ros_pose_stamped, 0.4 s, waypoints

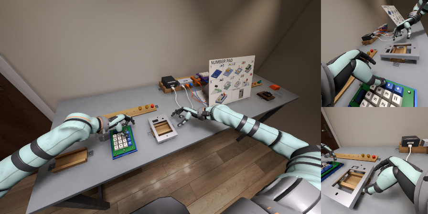R 448 -284 55, 0 79 -61, 100 0 0, 38, tips 13 5 105, 13 73 106, 5 37 62. L 473 -51 61, -19 -46 -87, -74 65 -18, 33, tips 13 -8 105, 13 -70 105, 6 -37 62. Base. Camera 175 -38 489, 62 -33 -71, -40 -91 8
right_pose: {position: {x: 0.4481, y: -0.2836, z: 0.0551}, orientation: {x: -0.635, y: -0.636, z: -0.309, w: 0.312}}
right_gripper: {position: 0.0376}
right_thumb: {thumb_x: 0.0126, thumb_y: 0.0048, thumb_z: 0.1049}
right_index: {index_x: 0.0128, index_y: 0.0731, index_z: 0.1055}
right_middle: {middle_x: 0.0054, middle_y: 0.0368, middle_z: 0.0618}
left_pose: {position: {x: 0.4726, y: -0.0511, z: 0.0614}, orientation: {x: 0.379, y: -0.888, z: 0.181, w: 0.186}}
left_gripper: {position: 0.0327}
left_thumb: {thumb_x: 0.0129, thumb_y: -0.0081, thumb_z: 0.1047}
left_index: {index_x: 0.0133, index_y: -0.0700, index_z: 0.1053}
left_middle: {middle_x: 0.0055, middle_y: -0.0367, middle_z: 0.0621}
base: {forward: 0.0000, left: 0.0000, turn_left: 0.000}

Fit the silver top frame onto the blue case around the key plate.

right_pose: {position: {x: 0.4488, y: -0.2862, z: 0.0475}, orientation: {x: -0.636, y: -0.636, z: -0.308, w: 0.311}}
right_gripper: {position: 0.0371}
right_thumb: {thumb_x: 0.0127, thumb_y: 0.0047, thumb_z: 0.1049}
right_index: {index_x: 0.0128, index_y: 0.0733, index_z: 0.1055}
right_middle: {middle_x: 0.0054, middle_y: 0.0368, middle_z: 0.0619}
left_pose: {position: {x: 0.4591, y: -0.0932, z: 0.0566}, orientation: {x: 0.533, y: -0.762, z: 0.260, w: 0.259}}
left_gripper: {position: 0.0330}
left_thumb: {thumb_x: 0.0131, thumb_y: -0.0078, thumb_z: 0.1049}
left_index: {index_x: 0.0133, index_y: -0.0702, index_z: 0.1053}
left_middle: {middle_x: 0.0055, middle_y: -0.0367, middle_z: 0.0622}
base: {forward: 0.0001, left: -0.0001, turn_left: 0.000}
